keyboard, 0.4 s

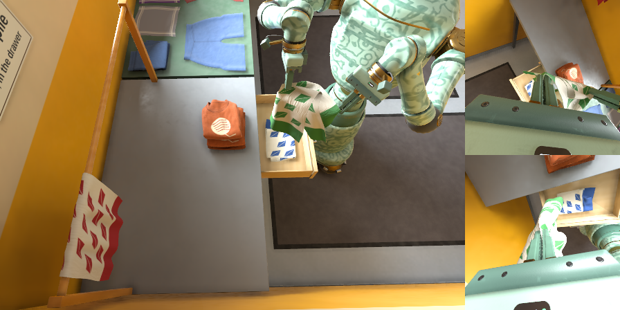R 181 717 584, 2 94 -33, 1 33 94, 3. L 328 684 464, -53 80 -28, -74 -27 62, 2. Base. Camera 1896, -1 91 41, 100 1 0

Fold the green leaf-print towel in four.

R> d14 f6 s4 k2 e2 l2 x3 L> r30 s8 i9 q9
